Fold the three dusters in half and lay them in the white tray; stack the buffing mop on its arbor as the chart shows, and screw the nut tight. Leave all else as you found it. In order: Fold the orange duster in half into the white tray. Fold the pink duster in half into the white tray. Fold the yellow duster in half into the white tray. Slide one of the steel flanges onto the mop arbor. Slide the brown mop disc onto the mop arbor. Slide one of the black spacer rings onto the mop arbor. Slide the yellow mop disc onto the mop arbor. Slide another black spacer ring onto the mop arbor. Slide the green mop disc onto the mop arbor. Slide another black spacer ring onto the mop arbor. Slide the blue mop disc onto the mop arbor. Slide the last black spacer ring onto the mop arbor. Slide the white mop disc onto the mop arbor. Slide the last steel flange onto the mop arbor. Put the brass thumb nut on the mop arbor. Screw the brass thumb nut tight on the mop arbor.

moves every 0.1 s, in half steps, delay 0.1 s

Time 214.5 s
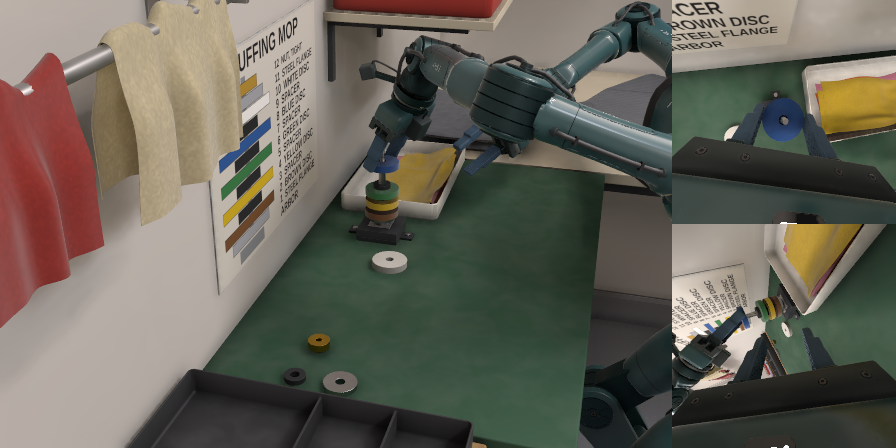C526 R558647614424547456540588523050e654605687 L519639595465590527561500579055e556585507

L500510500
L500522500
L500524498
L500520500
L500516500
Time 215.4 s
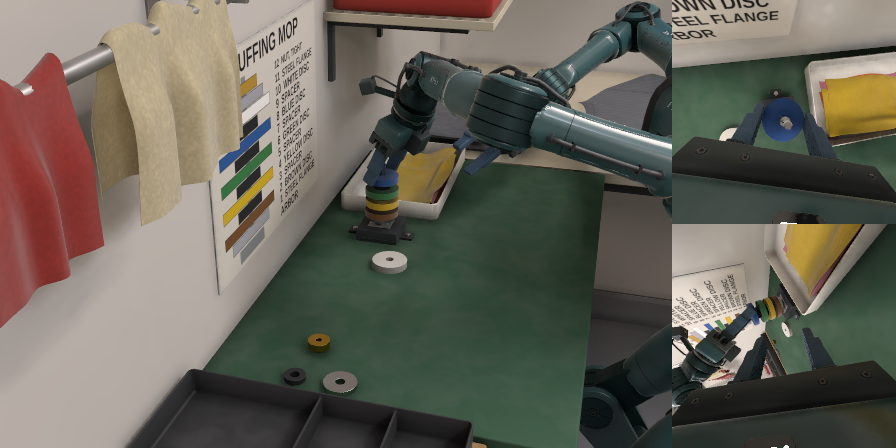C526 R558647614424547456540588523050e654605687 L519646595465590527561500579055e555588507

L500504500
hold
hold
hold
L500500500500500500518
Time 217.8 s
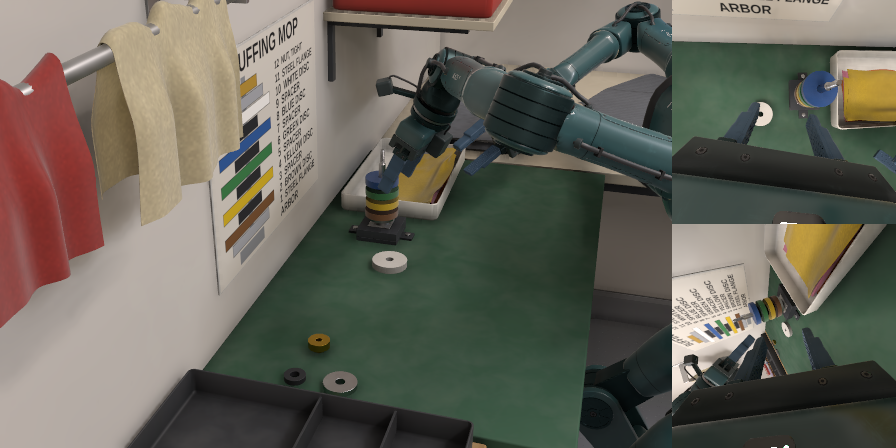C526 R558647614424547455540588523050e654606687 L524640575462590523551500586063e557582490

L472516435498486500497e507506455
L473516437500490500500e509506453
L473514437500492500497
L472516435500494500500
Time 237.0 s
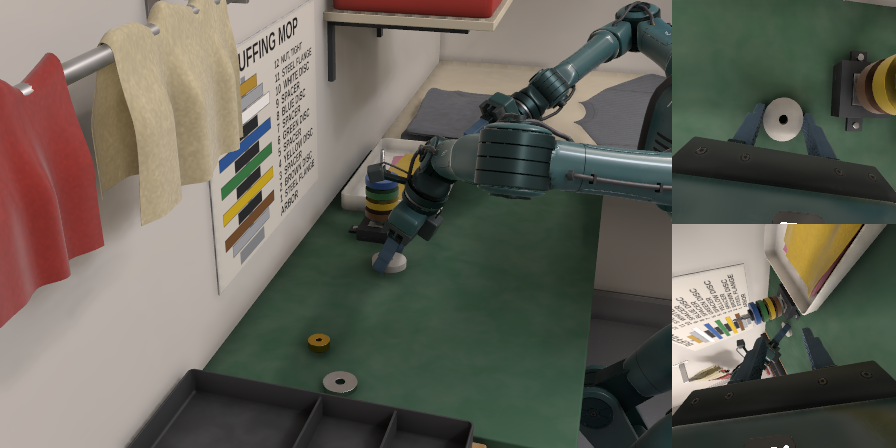C526 R558647614424547456540588523050e654605687 L520672567461590520546500589053e554595487

L500500500500500500509
hold
L500498500
L500488500
L500476500
L500466500
L500460500e507476495
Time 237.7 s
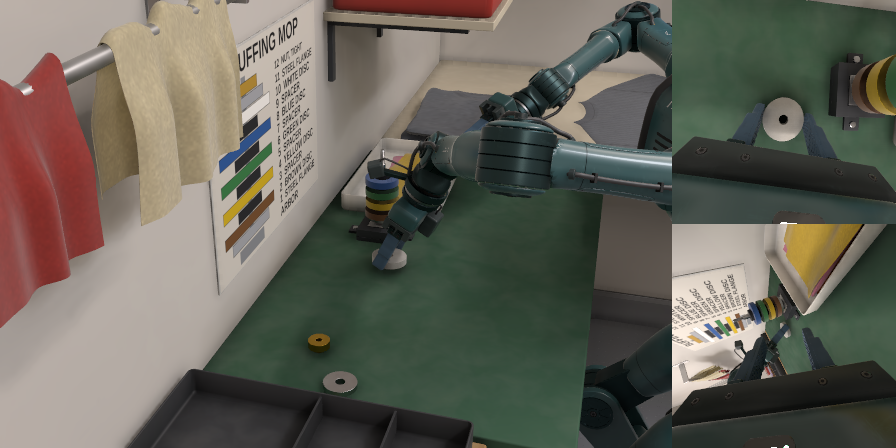C526 R558647614424547456540588523050e654605687 L520669567461590520546500589054e554594486

L500452502500504500500e509472493
L497442504500508500500e509474491
L495428505500508500500e512472490
L495420507500508500500e511472492
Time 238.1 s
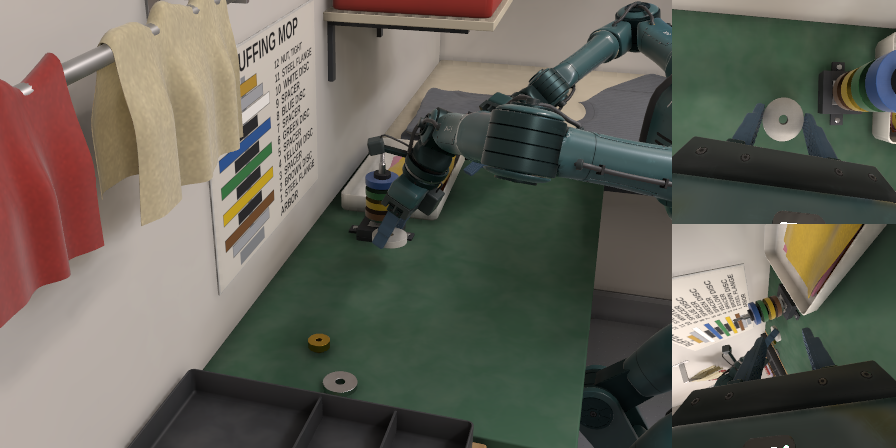C526 R558647614424547456540588523050e654605687 L520659567462590521549500587054e556589484

L495418509500508500500e513468496
L495422509500508500500
L494432511500510500500
L492446513500508500500
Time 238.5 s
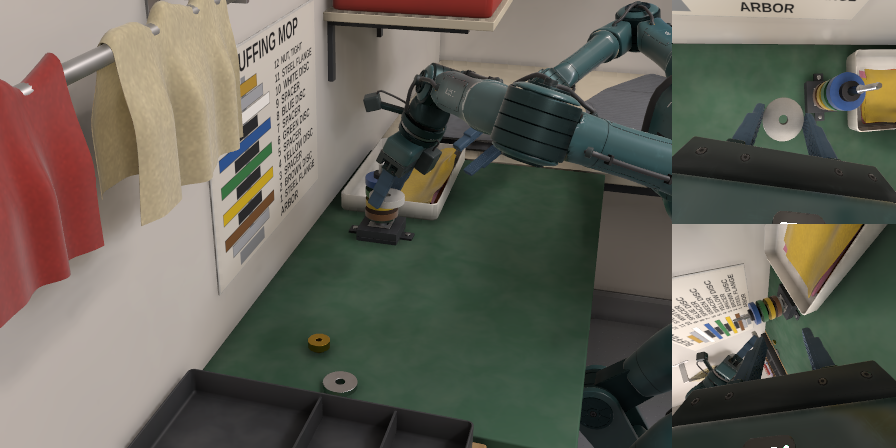C526 R558647614424547456540588523050e654605687 L519641569463590524554500584054e559582483

L491460521500506500500
L491470531500504500500
L492476541500504500500
L494480550500504500500e497490548
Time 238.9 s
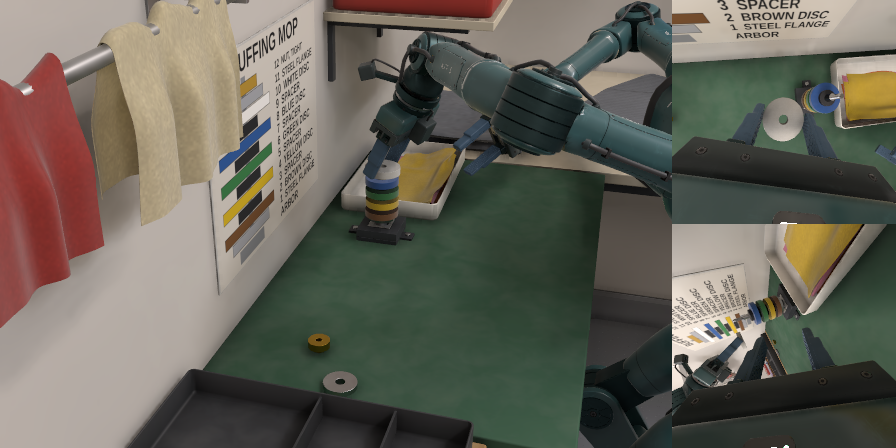C526 R558647614424547456540588523050e654605687 L518632573464590525558500581054e559580487

L498486554500504500500e498490550
L500490553502504502500
L502496551
L507500548
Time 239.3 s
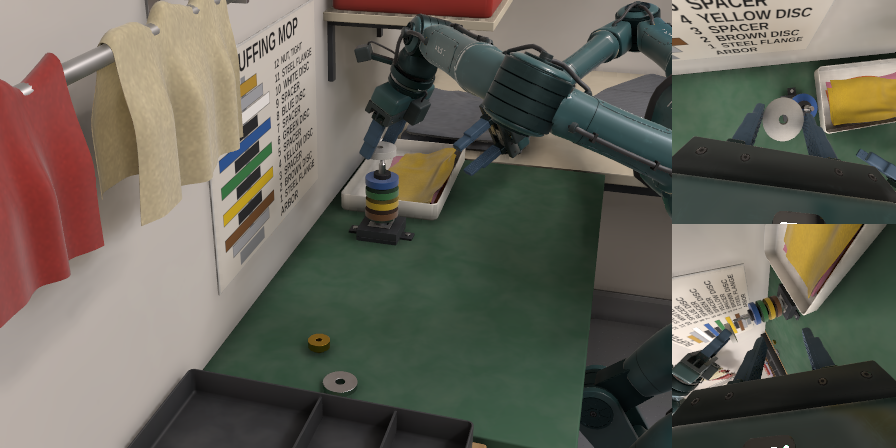C526 R558647614424547456540588523050e654605687 L517628585465590527561500579054e558578498

L507504544500500500500
L507506535
L505508521
L503510509
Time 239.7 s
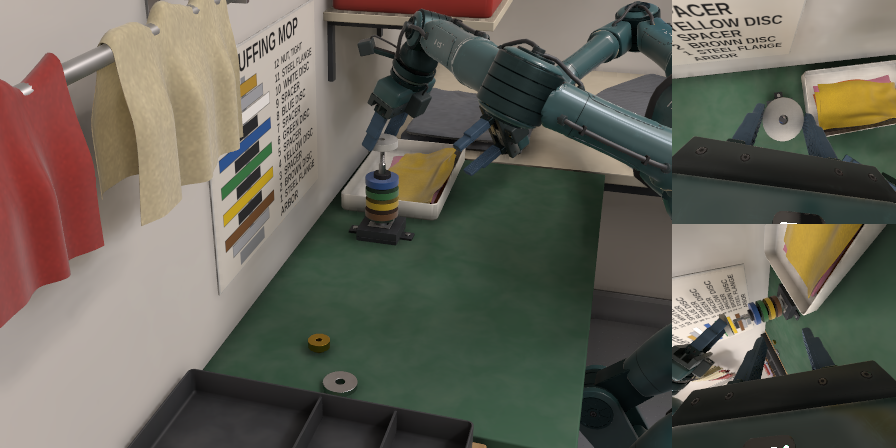C526 R558648614424547456540588523050e654605687 L518629594465590527561500579054e558579507

hold
hold
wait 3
L500502500
L500506500
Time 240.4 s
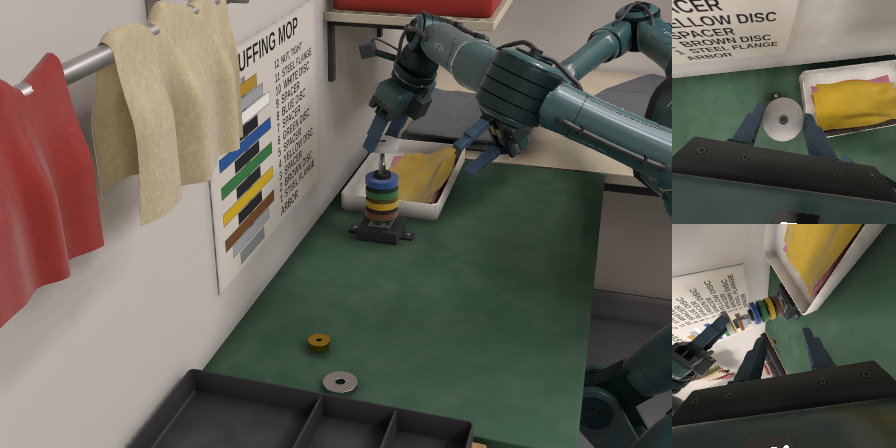C526 R558647614424547456540588523050e654605687 L519630595465590527561500579054e558580507

L500512500
L500516500e502498502
L500520500
L502520502
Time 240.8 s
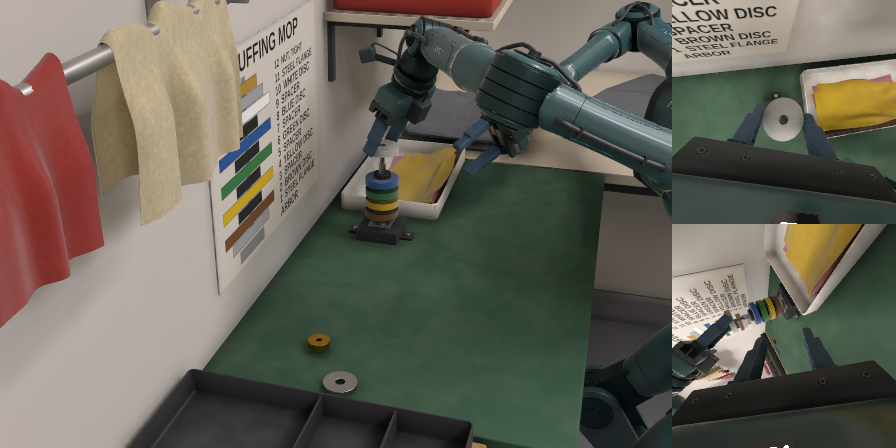C526 R558647614424547456540588523050e654605687 L519633595465590527561500579054e557580507

L502520500
L500518500
L500514500
L500510500
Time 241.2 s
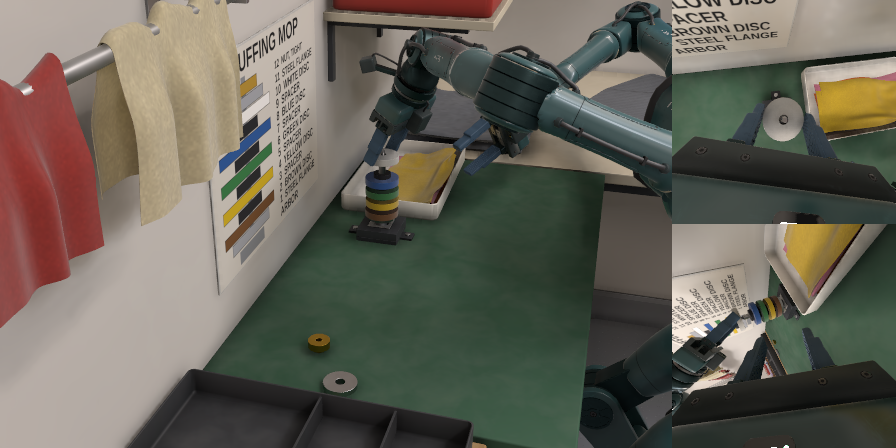C526 R558647614424547456540588523050e654605687 L519637595465590527561500579054e557582508

L500508500
L500508500
L500510500
L500506500
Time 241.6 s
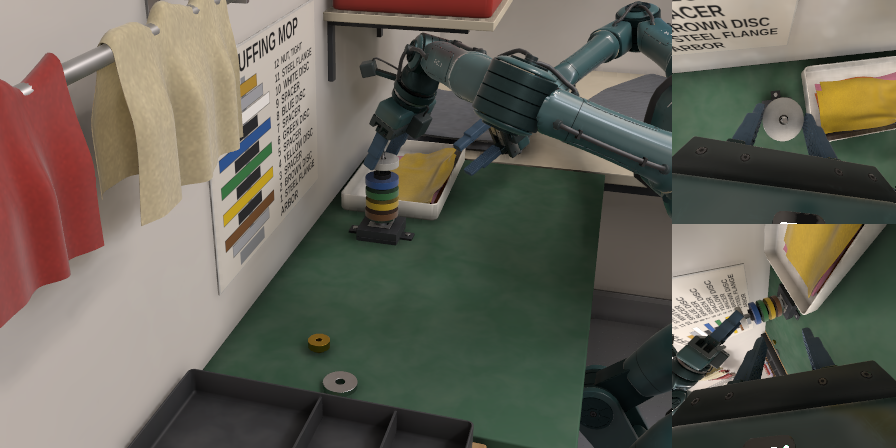C526 R558647614424547456540588523050e654605687 L519639595465590527561500579054e557582508

hold
hold
L498502500
L498504500
L500506500
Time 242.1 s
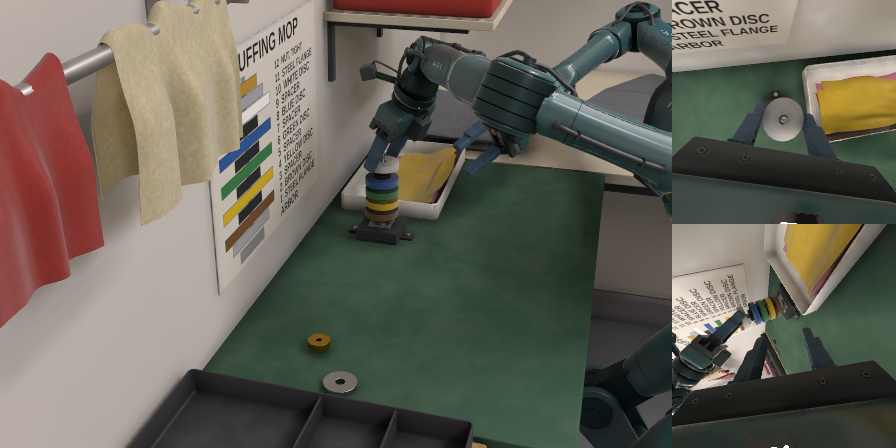C526 R558647614424547456540588523050e654605687 L519640595465590527561500579054e556583508

L500506500
L500506500
L500506500
L500506500
